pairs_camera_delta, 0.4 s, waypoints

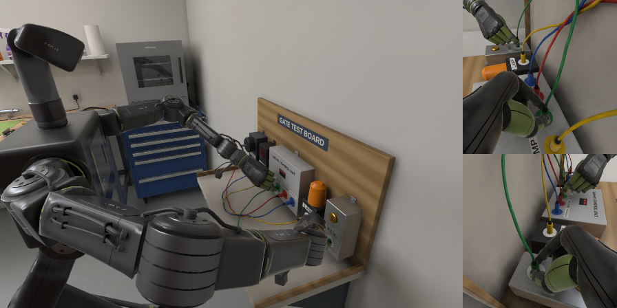R 252 239 680, 74 45 49, -34 -38 86, 1, tips 15 35 124, 16 58 125, 6 45 62, -10 43 56, -22 41 51. L 153 125 935, 77 46 44, -26 -40 88, 1, tips 14 -35 124, 16 -58 126, 6 -45 62, -10 -43 56, -22 -42 51. Base. Camera 585, -4 -91 -42

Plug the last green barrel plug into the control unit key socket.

R: position x=-1 y=-1 z=-1 rotation rx=+0.1 ry=+0.1 rz=+0.0 grip=+5 thumb thumb_x=+0 thumb_y=-5 thumb_z=+0 index index_x=+0 index_y=+5 index_z=+0 middle middle_x=+0 middle_y=+0 middle_z=+0 ring ring_x=-1 ring_y=+0 ring_z=+0 little little_x=+0 little_y=+0 little_z=+1 | L: position x=+5 y=-2 z=+1 grip=-1 thumb thumb_x=+3 thumb_y=-24 thumb_z=-10 index index_x=+5 index_y=+28 index_z=-13 middle middle_x=+0 middle_y=+0 middle_z=+1 ring ring_x=+0 ring_y=+0 ring_z=+0 little little_x=+0 little_y=+0 little_z=+0 | base forward=+0 left=+0 turn_left=+0.0
